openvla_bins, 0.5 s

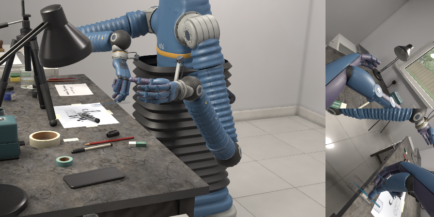R -190 -48 1892, -34 89 29, 44 43 -79, 27, tips 15 20 144, 24 62 142, 6 62 142, -9 31 70. L -81 -74 1421, -95 -9 -29, -25 -28 93, 116, tips 15 27 139, 23 -111 142, 6 -111 142, -11 -111 137. Camera 533, 4 -96 -28

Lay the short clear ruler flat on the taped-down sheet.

139 126 128 192 120 149 59 128 128 128 128 128 128 128 128 128 128 128 128 128 128 128 128 128 128 255 128 128 128 128 128 128 128 128 128 128 128 128
